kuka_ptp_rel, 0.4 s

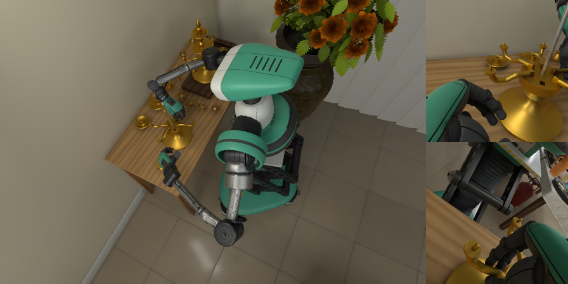R joints 80 23 -72 75 109 -105 -108, 452 -45 847, -4 9 -100, -95 29 6, 8, tips 14 34 124, 24 57 126, 6 57 125, -10 42 56, -22 42 51. L joints -9 61 1 127 85 -41 20, 412 164 836, -12 -67 -73, -97 22 -4, 24, tips 14 -27 124, 24 -66 125, 7 -66 125, -10 -40 66, -22 -40 60. Torso joints 200. Base. Camera -24 602 2022, 20 -41 -89, -96 -27 -9

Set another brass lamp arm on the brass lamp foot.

R: PTP_REL {A1 0.18, A2 -0.05, A3 0.16, A4 0.00, A5 0.14, A6 -0.21, A7 0.19}
R: GRIP(23.3)
R: SET_thumb({thumb_x 0.0, thumb_y -8.7, thumb_z -0.6})
R: SET_index({index_x 0.0, index_y 10.6, index_z -0.9})
R: SET_middle({middle_x 0.0, middle_y 9.4, middle_z 0.1})
R: SET_ring({ring_x 0.1, ring_y -3.2, ring_z 3.1})
R: SET_little({little_x -0.3, little_y -1.0, little_z 1.1})
L: GRIP(24.1)
